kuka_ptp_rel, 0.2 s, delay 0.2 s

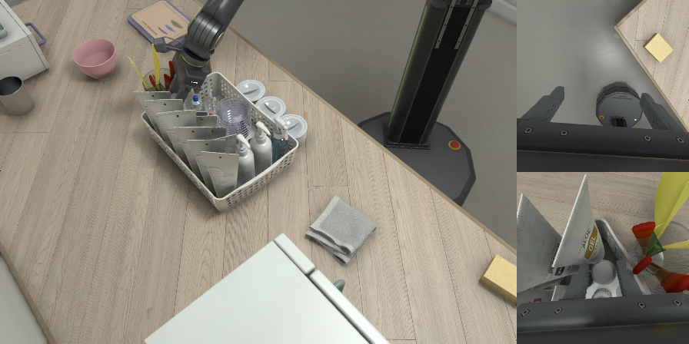R joints -6 51 53 34 -41 52, 318 -760 119, 19 -46 -86, -93 -38 0, 39. L joints 49 11 68 14 -116 8, 641 234 352, 0 0 -100, 0 -100 0, 110. Torso joints 920. Camera 1094 -447 953, -56 -8 -82, -9 100 -3

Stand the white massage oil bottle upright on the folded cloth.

R: PTP_REL {A1 0.15, A2 -0.05, A3 -0.29, A4 0.13, A5 0.06, A6 -0.33}
R: GRIP(29.0)
